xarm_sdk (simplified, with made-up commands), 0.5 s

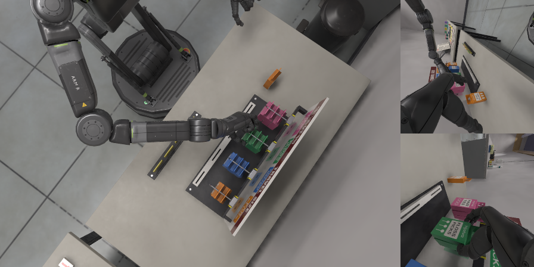R 621 -120 182, 75 2 -66, -2 100 0, 52, tips 15 13 124, 24 80 125, 6 80 125, -10 43 56, -22 42 51. L 359 242 201, 66 0 -75, 0 100 0, 96, tips 15 12 123, 24 -106 124, 7 -107 125, -10 -40 65, -21 -39 59. Base. Camera 572 -341 1302, -8 11 -99, 80 60 0
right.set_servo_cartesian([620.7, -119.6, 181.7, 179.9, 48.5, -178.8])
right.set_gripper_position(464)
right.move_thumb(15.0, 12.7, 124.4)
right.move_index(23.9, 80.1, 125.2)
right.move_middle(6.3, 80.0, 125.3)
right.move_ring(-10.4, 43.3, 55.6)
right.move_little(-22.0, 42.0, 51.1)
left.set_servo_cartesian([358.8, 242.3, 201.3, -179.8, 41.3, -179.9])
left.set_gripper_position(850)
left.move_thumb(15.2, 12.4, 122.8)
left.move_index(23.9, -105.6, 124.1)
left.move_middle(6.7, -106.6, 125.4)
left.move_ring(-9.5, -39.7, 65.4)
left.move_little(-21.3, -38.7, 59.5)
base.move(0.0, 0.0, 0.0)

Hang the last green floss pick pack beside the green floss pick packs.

right.set_servo_cartesian([620.6, -119.6, 181.9, 179.8, 48.5, -178.8])
right.set_gripper_position(555)
right.move_thumb(15.0, 7.7, 124.4)
right.move_index(23.9, 85.9, 125.2)
right.move_middle(6.3, 85.8, 125.3)
right.move_ring(-10.4, 41.3, 59.6)
right.move_little(-21.0, 40.0, 54.1)
left.set_servo_cartesian([359.0, 242.3, 201.3, -179.9, 41.3, -179.9])
left.move_thumb(15.5, 11.8, 122.7)
left.move_index(24.0, -105.6, 124.1)
left.move_middle(6.6, -106.5, 124.6)
left.move_ring(-9.5, -39.7, 65.5)
left.move_little(-21.1, -38.8, 59.5)
base.move(0.1, -0.1, 0.0)
